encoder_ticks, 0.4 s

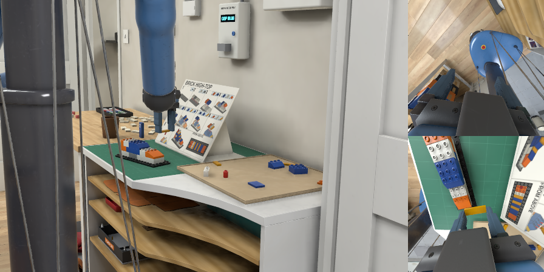R joints -22 22 87 0 -109 -41, 525 -33 123, -1 0 -100, 89 -45 0, 47. L joints 10 -48 143 0 -100 -10, 134 225 100, -9 -1 -100, 0 -100 1, 94. Torso joints 697. Base. Camera -1097 -796 451, 92 35 -19, 36 -93 1
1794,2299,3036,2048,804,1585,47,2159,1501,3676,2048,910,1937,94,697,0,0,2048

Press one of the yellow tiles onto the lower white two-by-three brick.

1722,2288,2993,2052,864,1627,38,2156,1501,3676,2048,909,1940,94,697,0,0,2048
